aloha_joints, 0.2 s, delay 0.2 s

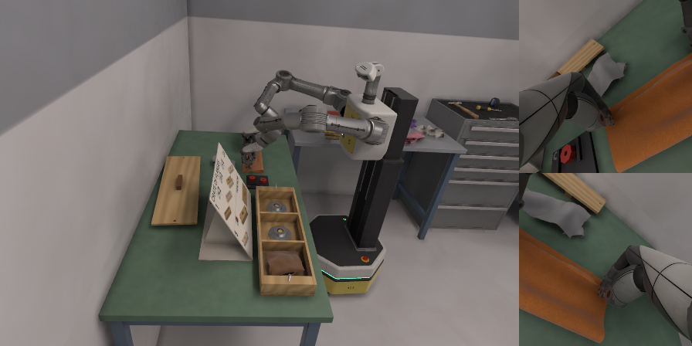R joints 90 51 -89 101 -122 67 -96, 651 -116 29, 0 -1 -100, 100 -9 0, 0, tips 18 44 132, 18 58 133, 7 48 68, -11 46 60. L joints 101 46 -104 95 -114 51 -100, 667 82 29, 0 0 -100, -100 8 0, 0, tips 17 -41 136, 18 -57 136, 7 -48 68, -11 -47 60. Torso joints 609. Base. Camera 814 1566 866, -12 -85 -51, -99 10 7
[1.762, 0.808, -1.817, 1.661, -1.990, 0.892, -1.749, 0.00, 0.017, -0.041, 0.136, 0.018, -0.057, 0.136, 0.007, -0.048, 0.068, -0.011, -0.047, 0.060, 1.571, 0.895, -1.549, 1.760, -2.122, 1.171, -1.681, 0.00, 0.018, 0.044, 0.132, 0.018, 0.058, 0.133, 0.007, 0.048, 0.068, -0.011, 0.046, 0.060, 0.609, 0.000, 0.000, 0.000]

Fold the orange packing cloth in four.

[1.751, 0.802, -1.819, 1.655, -2.006, 0.886, -1.740, 0.00, 0.021, -0.074, 0.121, 0.024, -0.025, 0.121, 0.007, -0.048, 0.068, -0.011, -0.047, 0.060, 1.563, 0.890, -1.551, 1.756, -2.134, 1.166, -1.676, 0.00, 0.020, 0.066, 0.122, 0.022, 0.038, 0.124, 0.007, 0.048, 0.069, -0.011, 0.046, 0.060, 0.608, 0.000, 0.000, 0.000]
